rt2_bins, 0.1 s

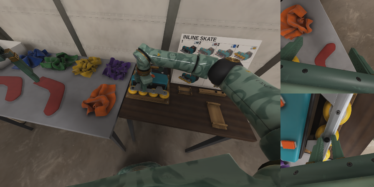R 525 -89 878, 1 -1 -100, -97 -22 0, 19. L 398 320 1108, 0 0 -100, -45 89 0, 110. Base. Camera 159 -12 1316, 60 -10 -80, -16 -99 0

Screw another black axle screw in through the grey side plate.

0 128 128 128 126 128 173 210 128 128 128 128 128 128 0 128 128 128
